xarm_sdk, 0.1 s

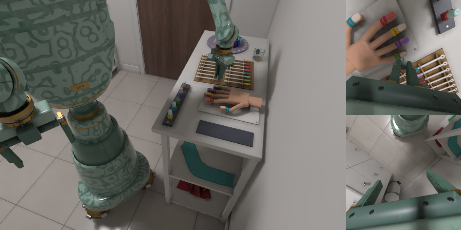R 380 -154 1059, 0 0 -100, 0 100 0, 110. L 263 579 898, 0 0 -100, -100 10 0, 15. Base. Camera 800 -73 1486, -56 40 -72, 59 81 0
right.set_servo_cartesian([380.2, -153.8, 1059.3, -180.0, -0.1, -180.0])
right.set_gripper_position(850)
left.set_servo_cartesian([262.6, 578.8, 898.5, -179.9, 0.2, -95.7])
left.set_gripper_position(112)
base.move(0.0, 0.0, 0.0)

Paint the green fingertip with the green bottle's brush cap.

right.set_servo_cartesian([380.1, -153.9, 1059.4, -180.0, 0.0, -180.0])
left.set_servo_cartesian([262.4, 578.4, 898.4, -180.0, 0.3, -95.8])
left.set_gripper_position(53)
